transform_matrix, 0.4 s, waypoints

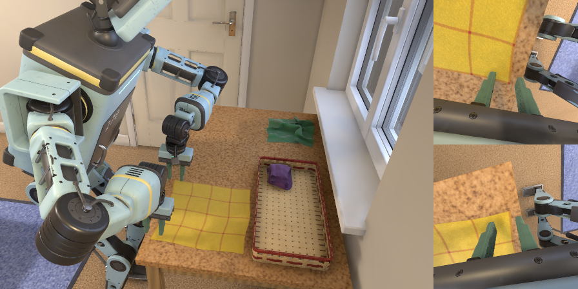R 279 -240 784, -5 1 -100, -100 1 5, 33. L 283 10 782, -5 0 -100, -100 1 5, 34. Base. Camera 544 -884 1561, -11 82 -57, 99 14 2
right matrix: -0.015 -0.998 -0.055 0.279 -1.000 0.014 0.007 -0.240 -0.006 0.055 -0.998 0.784; gripper: 0.033
left matrix: -0.011 -0.999 -0.052 0.283 -1.000 0.011 0.002 0.010 -0.002 0.052 -0.999 0.782; gripper: 0.034
base: 0.000 0.000 0.000

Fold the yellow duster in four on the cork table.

right matrix: -0.012 -0.999 0.035 0.278 -1.000 0.013 0.007 -0.239 -0.008 -0.035 -0.999 0.764
left matrix: -0.010 -0.999 0.035 0.282 -1.000 0.010 -0.002 0.010 0.002 -0.035 -0.999 0.762
